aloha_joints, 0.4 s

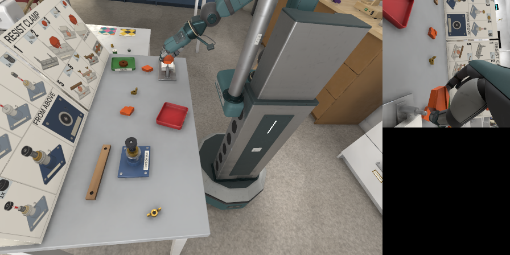R joints -86 -7 137 3 -46, 100 440 123, 45 28 -85, -53 85 0, 28, tips 15 16 124, 15 74 125, 6 45 63. Torso joints 480. Base. Camera -636 466 539, 64 -16 -75, -11 -99 11
[-1.509, -0.120, 2.384, 0.053, -0.808, 0.30, 0.015, 0.016, 0.124, 0.015, 0.074, 0.125, 0.006, 0.045, 0.063, 0.480, 0.000, 0.000, 0.000]

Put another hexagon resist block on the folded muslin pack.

[-1.513, -0.121, 2.384, 0.053, -0.806, 0.14, 0.015, 0.028, 0.122, 0.016, 0.062, 0.124, 0.006, 0.045, 0.063, 0.480, 0.082, -0.001, -0.025]
